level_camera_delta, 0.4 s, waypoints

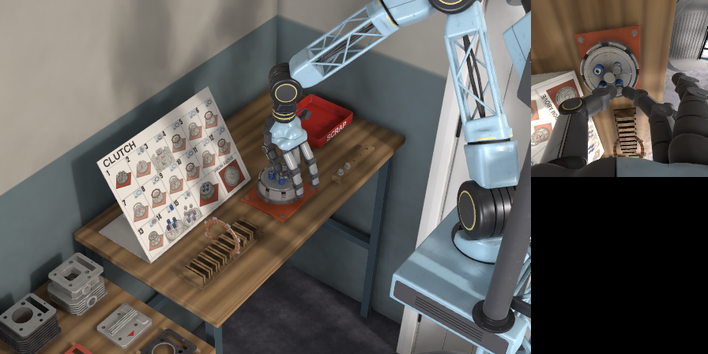R 57 1367 1648, 0 100 0, 69 0 -72, 7, tips 0 -16 175, 30 95 176, 0 14 178, -30 95 176. Base. Camera 1486, 1 65 76, 100 -1 0

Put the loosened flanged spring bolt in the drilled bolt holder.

R500483501500503500493t500509497i500500500m500486494 B500500500
